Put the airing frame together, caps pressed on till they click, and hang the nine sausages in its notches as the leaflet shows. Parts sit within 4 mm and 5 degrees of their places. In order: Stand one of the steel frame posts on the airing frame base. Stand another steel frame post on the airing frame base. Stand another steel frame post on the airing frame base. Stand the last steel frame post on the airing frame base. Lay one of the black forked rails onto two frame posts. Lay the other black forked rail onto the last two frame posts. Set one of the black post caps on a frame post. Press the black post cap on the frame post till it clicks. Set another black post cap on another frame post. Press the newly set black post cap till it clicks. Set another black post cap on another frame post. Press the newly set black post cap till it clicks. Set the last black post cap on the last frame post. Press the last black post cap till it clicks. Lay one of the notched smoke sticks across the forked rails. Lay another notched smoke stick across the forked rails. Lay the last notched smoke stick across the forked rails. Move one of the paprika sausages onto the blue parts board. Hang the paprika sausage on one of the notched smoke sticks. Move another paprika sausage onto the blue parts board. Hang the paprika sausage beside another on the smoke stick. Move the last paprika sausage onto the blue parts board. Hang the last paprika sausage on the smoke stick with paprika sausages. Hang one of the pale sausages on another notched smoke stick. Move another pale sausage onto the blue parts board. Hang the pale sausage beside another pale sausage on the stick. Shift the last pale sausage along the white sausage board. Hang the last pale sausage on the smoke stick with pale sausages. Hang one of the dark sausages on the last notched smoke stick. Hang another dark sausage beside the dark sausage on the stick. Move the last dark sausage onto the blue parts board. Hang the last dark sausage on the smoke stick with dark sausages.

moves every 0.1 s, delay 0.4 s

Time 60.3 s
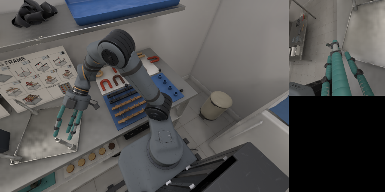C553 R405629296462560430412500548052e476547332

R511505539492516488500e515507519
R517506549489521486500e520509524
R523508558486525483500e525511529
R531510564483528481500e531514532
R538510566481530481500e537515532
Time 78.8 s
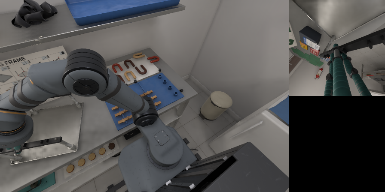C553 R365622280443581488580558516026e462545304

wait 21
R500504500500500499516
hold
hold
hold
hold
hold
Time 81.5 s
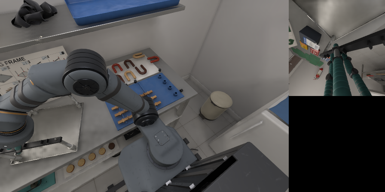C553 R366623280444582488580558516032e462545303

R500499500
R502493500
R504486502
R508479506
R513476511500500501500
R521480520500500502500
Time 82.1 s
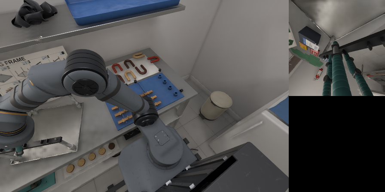C553 R366623280444582488580557516043e462544304

R528488529499500503500
R533496537499500504500
R536503540499500504500
R537508540499500504500
R536511540499500504500
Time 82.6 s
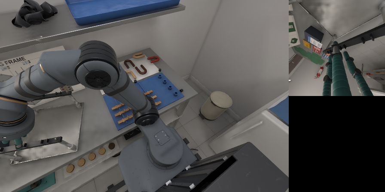C553 R372613285442581488579559516042e471541307

R535512540499500504500
R535513540499500503500
R536514539499499503500
R536514539498499504500
R535514540499499505500
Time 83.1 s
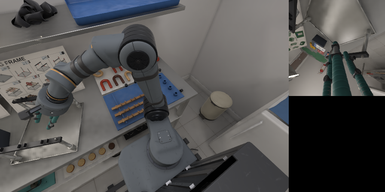C553 R391614307435575487573566515043e494537318

R535514541499500505500
R535514540499500504500
R536514540499500504500
R535515540499499504500
R535515540499499504500
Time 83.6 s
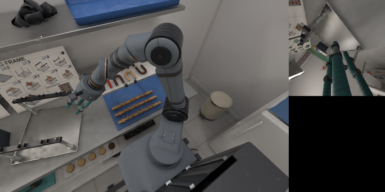C553 R413623331428568485567573513043e513540325

R535515540500500504500
R535515539500500504500e516516523
R535515539499500505500
R535515539499500505500
R535514540499500504500
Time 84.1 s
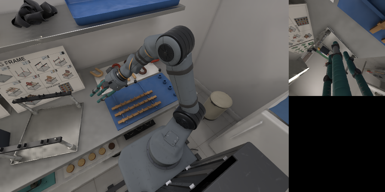C553 R433631353423562484561579512042e521546335

R535514540499500504500
R535514540499501504500
R534514540500501504500
R532513538500500504500
R528511533499500504500
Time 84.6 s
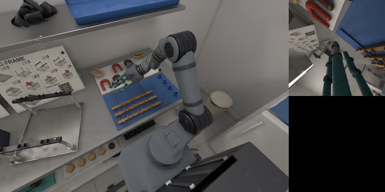C553 R453638375418554483553584511042e531557352

R521508524
R514505515500501501500
R505502507
hold
hold
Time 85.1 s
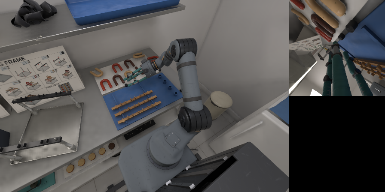C553 R471645395414548482547588509042e541571367

hold
R496503499
R491508497
R485513496
R482514495
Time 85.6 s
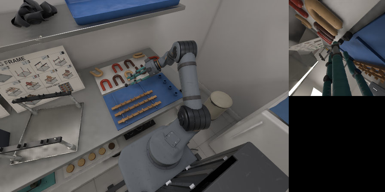C553 R473646398414547482546588509042e541572368

R484513495
R488509497
R494505499
hold
hold
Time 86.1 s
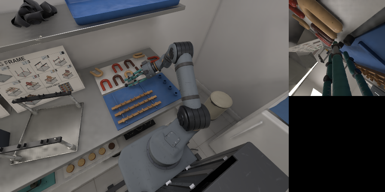C553 R466652396414547482546588509042e536575369

R500500500500500500473
hold
hold
hold
hold
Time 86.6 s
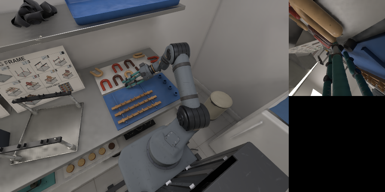C553 R464654396414547482546588509042e535576370

R500499500
R499492499
R496484498
R485479495
R471478491e485486487
